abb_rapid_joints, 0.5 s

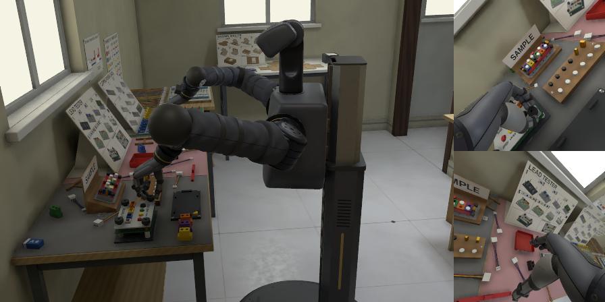R joints 100 58 -82 126 -112 95 -100, 488 -226 173, 0 0 -100, 97 -26 0, 96, tips 15 -12 123, 21 106 124, 4 106 125, -13 107 122, -28 104 102. L joints 120 42 -124 131 -122 64 -86, 470 135 72, 0 1 -100, -100 7 0, 19, tips 16 -30 125, 24 -64 125, 6 -64 125, -10 -40 66, -21 -39 59. Torso joints 532. Base. Camera 35 1300 659, 15 -92 -35, -99 -15 -4
T_ROB_R: MoveAbsJ [100.2,57.5,-81.9,125.5,-112.5,94.9,-100.1], vmax, fine, tool0;
T_ROB_R: g_MoveTo 96.0;
T_ROB_R: Set_thumb [14.9,-12.0,123.1];
T_ROB_R: Set_index [21.1,105.7,124.2];
T_ROB_R: Set_middle [4.0,106.3,125.3];
T_ROB_R: Set_ring [-12.5,106.7,121.6];
T_ROB_R: Set_little [-28.1,104.4,102.2];
T_ROB_L: MoveAbsJ [119.8,41.8,-124.0,130.5,-122.1,63.6,-86.0], vmax, fine, tool0;
T_ROB_L: g_MoveTo 19.5;
T_ROB_L: Set_thumb [16.0,-29.9,125.0];
T_ROB_L: Set_index [23.8,-64.4,125.3];
T_ROB_L: Set_middle [5.9,-64.4,125.4];
T_ROB_L: Set_ring [-9.9,-40.2,65.7];
T_ROB_L: Set_little [-21.5,-39.5,59.2];
Set_torso [531.8];
Set_base [0.0,0.0,0.0];

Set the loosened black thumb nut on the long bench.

T_ROB_R: MoveAbsJ [100.2,57.5,-82.0,125.4,-112.5,94.9,-100.2], vmax, fine, tool0;
T_ROB_L: MoveAbsJ [119.7,43.1,-124.3,130.2,-122.2,61.1,-89.3], vmax, fine, tool0;
T_ROB_L: g_MoveTo 2.9;
T_ROB_L: Set_thumb [15.8,-42.5,120.5];
T_ROB_L: Set_index [22.9,-60.0,123.4];
T_ROB_L: Set_middle [5.9,-59.9,123.3];
T_ROB_L: Set_ring [-9.9,-40.2,62.7];
T_ROB_L: Set_little [-20.5,-39.5,56.2];
